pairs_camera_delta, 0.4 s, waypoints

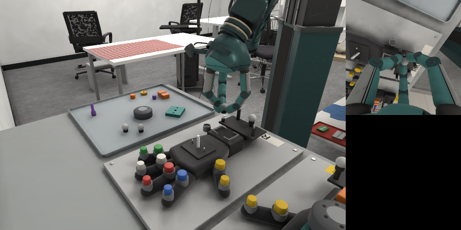R 118 -22 545, 3 88 47, 90 -23 37, 12, tips 0 -11 152, 14 8 152, -13 8 152. Base. Camera 332, -3 -88 -47

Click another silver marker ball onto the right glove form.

position x=+0 y=+14 z=+8 rotation rx=-0.1 ry=+0.0 rz=+0.0 grip=-12 thumb thumb_x=+0 thumb_y=+9 thumb_z=-5 index index_x=-12 index_y=-7 index_z=-6 middle middle_x=+12 middle_y=-5 middle_z=-6 | base forward=+0 left=+0 turn_left=+0.0
